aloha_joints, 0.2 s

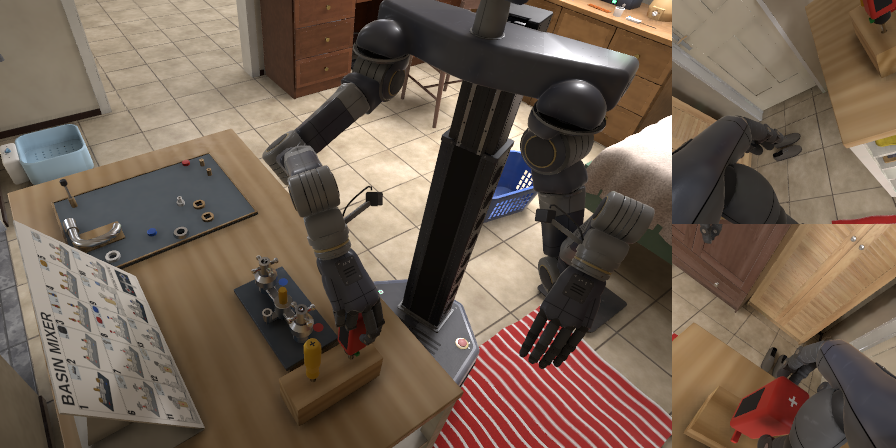R joints 2 73 -51 63 70 -80 -23, 555 92 1044, 0 0 -100, 30 95 0, 60, tips 15 10 124, 24 84 125, 6 84 125, -10 40 66, -22 39 60. L joints 75 30 -32 130 45 -115 -8, 347 352 1016, 0 0 -100, -100 0 0, 96, tips 15 12 123, 21 -106 124, 4 -106 125, -13 -107 122, -28 -104 102. Torso joints 599. Base. Camera 937 320 1693, -58 -43 -70, -62 78 4
[1.314, 0.524, -0.565, 2.275, 0.781, -2.011, -0.135, 1.00, 0.015, 0.012, 0.123, 0.021, -0.106, 0.124, 0.004, -0.106, 0.125, -0.013, -0.107, 0.122, -0.028, -0.104, 0.102, 0.027, 1.281, -0.898, 1.099, 1.215, -1.388, -0.397, 0.62, 0.015, 0.010, 0.124, 0.024, 0.084, 0.125, 0.006, 0.084, 0.125, -0.010, 0.040, 0.066, -0.022, 0.039, 0.060, 0.599, 0.000, 0.000, 0.000]

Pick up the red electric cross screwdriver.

[1.314, 0.523, -0.565, 2.275, 0.781, -2.011, -0.135, 1.00, 0.015, 0.012, 0.123, 0.021, -0.106, 0.124, 0.004, -0.106, 0.125, -0.013, -0.107, 0.122, -0.028, -0.104, 0.102, 0.026, 1.281, -0.898, 1.098, 1.214, -1.387, -0.398, 0.60, 0.015, 0.012, 0.124, 0.024, 0.082, 0.125, 0.006, 0.082, 0.125, -0.010, 0.040, 0.067, -0.021, 0.039, 0.060, 0.599, 0.000, 0.000, 0.000]
